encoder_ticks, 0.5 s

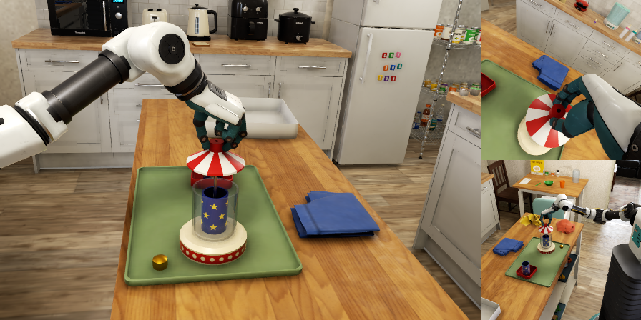R joints 22 53 98 46 -77 37, 523 -489 240, 13 23 -97, 90 -44 2, 20, tips 15 25 125, 24 59 126, 6 60 125, -10 42 56, -22 42 51. Torso joints 416. Base. Camera 83 -1068 535, 59 69 -41, 77 -63 6
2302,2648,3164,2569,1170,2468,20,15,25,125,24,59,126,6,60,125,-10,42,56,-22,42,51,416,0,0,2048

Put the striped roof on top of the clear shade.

2257,2620,3140,2540,1229,2453,5,17,42,121,22,51,123,6,53,123,-11,42,56,-21,41,51,416,0,0,2048
